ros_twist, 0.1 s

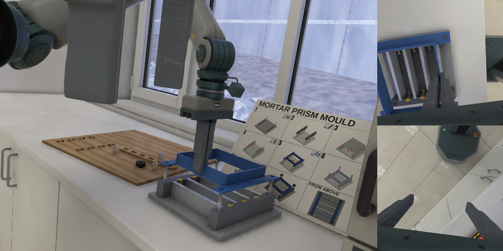R 496 -164 347, 0 0 -100, 0 100 0, 128. L 470 369 121, 1 0 -100, -57 -82 -1, 4. Base. Camera 575 -384 361, -19 96 -19, 97 21 13

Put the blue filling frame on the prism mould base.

right_twist: {linear: {x: 0.000, y: 0.000, z: 0.000}, angular: {x: 0.00, y: 0.00, z: 0.00}}
right_gripper: {position: 0.128}
left_twist: {linear: {x: -0.001, y: 0.006, z: -0.027}, angular: {x: 0.00, y: 0.00, z: 0.00}}
left_gripper: {position: 0.000}
cmd_vel: {linear: {x: 0.000, y: 0.000}, angular: {z: 0.00}}
